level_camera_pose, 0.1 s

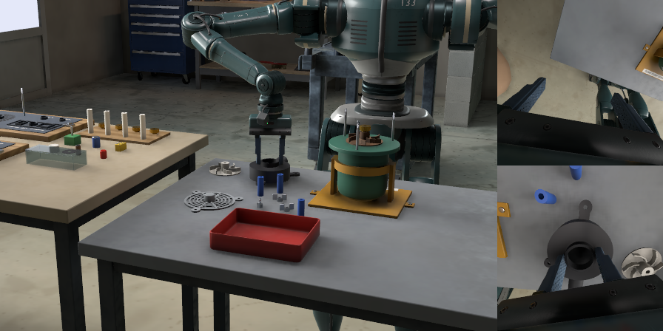R 58 537 1816, 0 100 0, -100 0 4, 49. L 684 289 1665, 0 100 0, -97 0 24, 110. Base. Camera 599, 0 29 96, 100 0 0
R515634704500600500400500504049 L671572666500600500403500524110 B500500500

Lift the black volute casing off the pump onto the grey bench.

R515637704500600500400500504040
